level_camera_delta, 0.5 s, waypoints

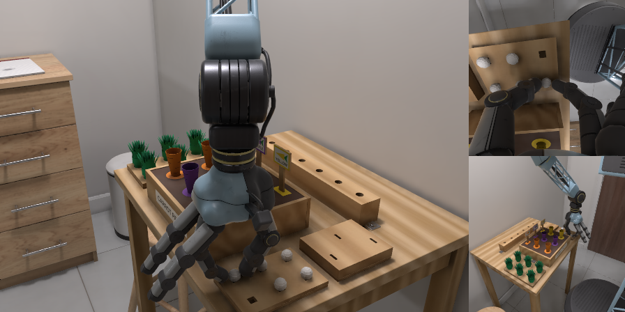R -2 434 540, 0 100 0, -94 0 -35, 17, tips 0 -21 176, 30 124 157, 0 19 178, -30 124 157. Camera 472, 0 42 91, 100 0 0

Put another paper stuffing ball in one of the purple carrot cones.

R500500500500500500483t500505498i500496503m500495498r500495505
